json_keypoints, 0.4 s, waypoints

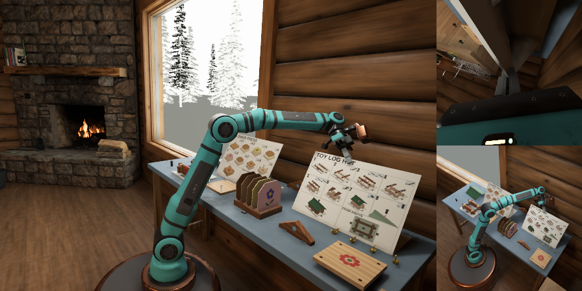R 666 -516 257, -42 -61 -67, 87 -6 -49, 3. Base. Camera -448 -938 540, 63 74 -21, 76 -64 3
{"arm": {"points": [715.8, -442.0, 337.3, 655.8, -515.1, 262.5, 675.6, -516.5, 251.4]}, "base": [0.0, 0.0, 0.000]}

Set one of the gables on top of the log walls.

{"arm": {"points": [713.7, -458.2, 337.8, 655.2, -531.4, 262.1, 672.9, -532.6, 252.3]}}
